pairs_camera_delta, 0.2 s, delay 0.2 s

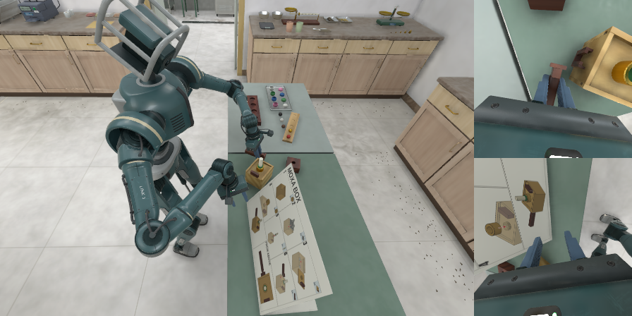R 11 174 906, 29 67 69, -93 36 4, 44. L 113 -14 1154, 26 74 61, -44 66 -61, 18. Base. Camera 894, 2 -67 -74

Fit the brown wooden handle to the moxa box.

R: position x=+0 y=+0 z=+0 | L: position x=+19 y=-8 z=-10 rotation rx=+0.5 ry=+11.5 rz=+13.8 grip=-8 | base forward=+0 left=+0 turn_left=+0.0
